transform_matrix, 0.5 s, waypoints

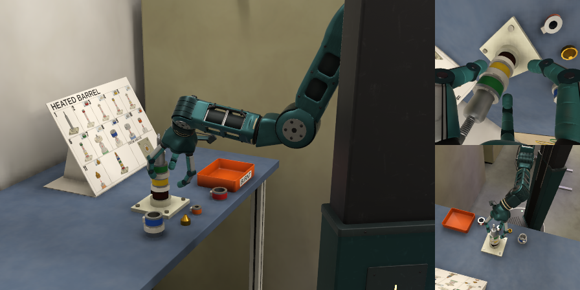R 372 399 107, 24 27 -93, -96 23 -18, 69, tips 0 -43 152, 37 21 152, -37 22 152. Base. Camera -1011 436 652, 94 -11 -32, -12 -99 0
matrix: -0.167 -0.956 0.242 0.372 -0.936 0.231 0.267 0.399 -0.311 -0.182 -0.933 0.107; gripper: 0.069; thumb: 0.000 -0.043 0.152; index: 0.037 0.021 0.152; middle: -0.037 0.022 0.152
base: 0.000 0.000 0.000

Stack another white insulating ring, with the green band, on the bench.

matrix: -0.166 -0.956 0.243 0.382 -0.933 0.232 0.274 0.411 -0.319 -0.181 -0.930 0.097; thumb: 0.000 -0.042 0.152; index: 0.037 0.022 0.152; middle: -0.038 0.021 0.152
